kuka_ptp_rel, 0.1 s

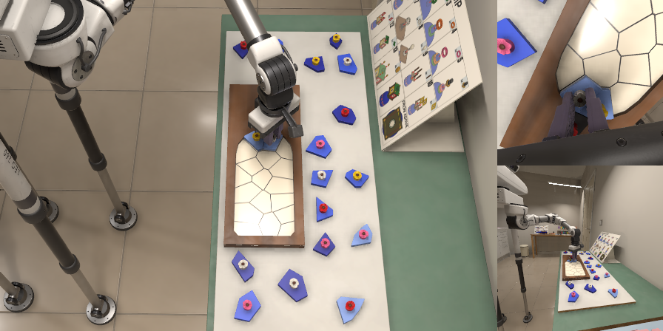R joints -65 100 106 122 90 72 -16, 642 47 52, -1 1 -100, -64 -76 0, 16. Torso joints 619. Base. Camera 680 -727 1246, -6 50 -86, 99 11 0

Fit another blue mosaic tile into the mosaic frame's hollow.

PTP_REL {A1 -0.02, A2 -0.05, A3 0.11, A4 -0.01, A5 0.10, A6 -0.06, A7 0.01}
GRIP(0.3)
